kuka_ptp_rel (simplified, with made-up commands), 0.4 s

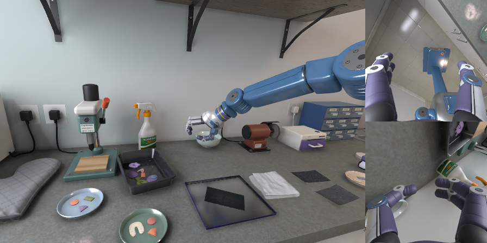R joints 140 44 70 0 -25 -80, 713 -528 109, 71 7 -71, 54 59 60, 32, tips 0 -25 130, 12 24 130, -12 24 130. L joints 161 0 73 0 -88 90, 547 225 310, 0 0 -100, 0 -100 0, 126, tips 0 75 145, 12 -74 147, -12 -74 147. Torso joints 685. Camera 364 84 380, 53 -80 -29, -82 -56 5

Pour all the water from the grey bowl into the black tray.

R: PTP_REL {A1 6.73, A2 11.99, A3 -1.13, A4 -14.03, A5 1.37, A6 23.77}
